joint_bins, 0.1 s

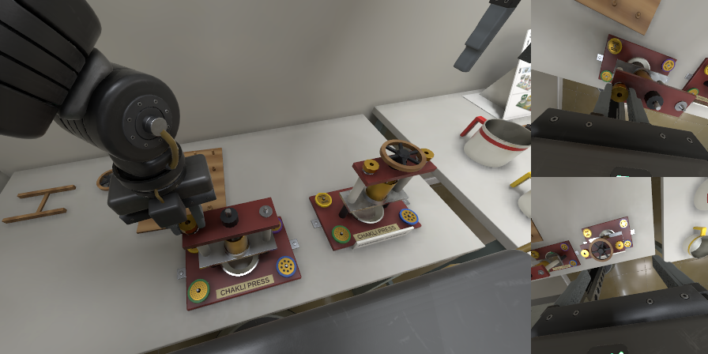R joints -1 147 20 108 -80 58 124, 358 -428 409, 0 0 -100, 0 -100 0, 110. L joints 130 10 -91 136 -63 31 48, 307 64 225, 0 0 -100, 9 -100 0, 27. Torso joints 667. Base. Camera 124 -19 537, 61 -15 -78, -24 -97 0

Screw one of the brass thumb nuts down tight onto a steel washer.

128 127 128 129 128 127 129 255 128 129 127 129 130 127 84 40 129 128 128 128
